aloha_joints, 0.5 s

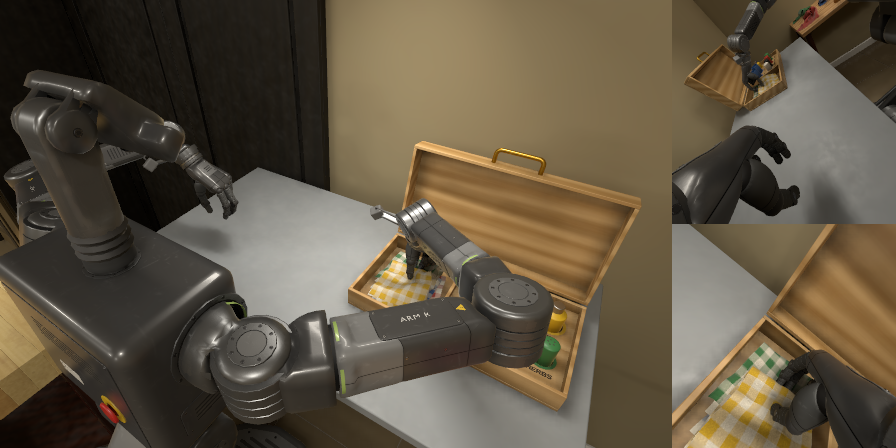R joints 95 49 -102 98 67 -63 58, 536 -237 43, -17 1 -99, 98 -3 -17, 22, tips 15 28 124, 24 65 125, 6 66 125, -10 41 64, -21 39 59. L joints 68 74 -58 112 112 -73 -44, 389 271 128, 0 0 -100, -21 98 0, 39, tips 15 -20 124, 24 -74 126, 6 -74 125, -10 -40 66, -21 -39 60. Torso joints 277. Base. Camera -138 -441 724, 66 43 -62, 53 -85 -1
[1.191, 1.291, -1.007, 1.949, 1.957, -1.270, -0.772, 0.41, 0.015, -0.020, 0.124, 0.024, -0.074, 0.126, 0.006, -0.074, 0.125, -0.010, -0.040, 0.066, -0.021, -0.039, 0.060, 1.662, 0.863, -1.787, 1.710, 1.164, -1.101, 1.014, 0.23, 0.015, 0.028, 0.124, 0.024, 0.065, 0.125, 0.006, 0.066, 0.125, -0.010, 0.041, 0.064, -0.021, 0.039, 0.059, 0.277, 0.000, 0.000, 0.000]

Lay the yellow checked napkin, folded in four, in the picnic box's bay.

[1.191, 1.291, -1.007, 1.949, 1.957, -1.270, -0.772, 0.41, 0.015, -0.020, 0.124, 0.023, -0.074, 0.125, 0.006, -0.074, 0.125, -0.010, -0.040, 0.066, -0.021, -0.040, 0.059, 1.666, 0.864, -1.784, 1.712, 1.168, -1.105, 1.013, 0.23, 0.015, 0.028, 0.124, 0.024, 0.066, 0.125, 0.007, 0.066, 0.125, -0.010, 0.040, 0.065, -0.021, 0.039, 0.060, 0.277, 0.000, 0.000, 0.000]
